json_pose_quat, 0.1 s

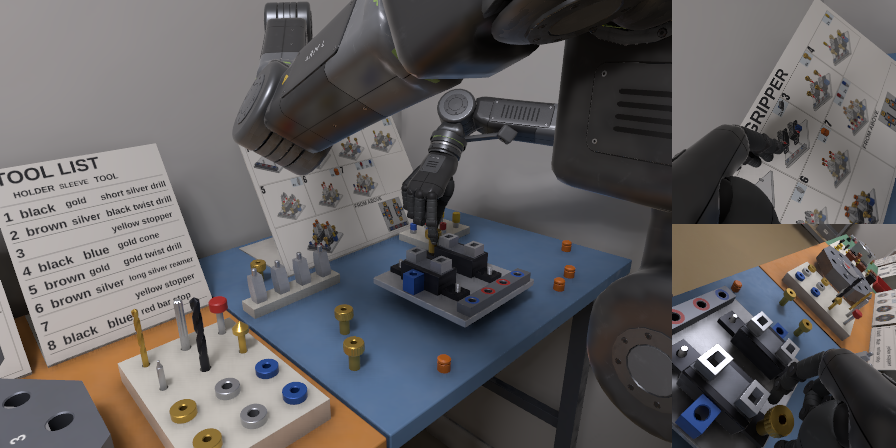R 461 -65 92, 0 1 -100, -38 93 1, 14, tips 2 26 125, 28 66 126, 6 45 70, -10 42 62, -22 40 56. L 660 83 252, 0 0 -100, -91 42 0, 96, tips 15 12 123, 21 -106 124, 4 -106 125, -13 -107 122, -28 -104 102. Base. Camera -187 456 425, 84 -42 -36, -46 -88 -4
{"right": {"position": [0.461, -0.065, 0.092], "rotation": [0.000, 0.192, -0.981, -0.005], "gripper": 0.014, "thumb": [0.002, 0.026, 0.125], "index": [0.028, 0.066, 0.126], "middle": [0.006, 0.045, 0.070], "ring": [-0.010, 0.042, 0.062], "little": [-0.022, 0.040, 0.056]}, "left": {"position": [0.660, 0.083, 0.252], "rotation": [0.001, -0.537, 0.844, 0.001], "gripper": 0.096, "thumb": [0.015, 0.012, 0.123], "index": [0.021, -0.106, 0.124], "middle": [0.004, -0.106, 0.125], "ring": [-0.013, -0.107, 0.122], "little": [-0.028, -0.104, 0.102]}, "base": [0.000, 0.000, 0.000]}

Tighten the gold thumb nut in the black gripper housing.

{"right": {"position": [0.461, -0.064, 0.092], "gripper": 0.000, "thumb": [0.003, 0.038, 0.124], "index": [0.028, 0.055, 0.124], "little": [-0.021, 0.040, 0.056]}}
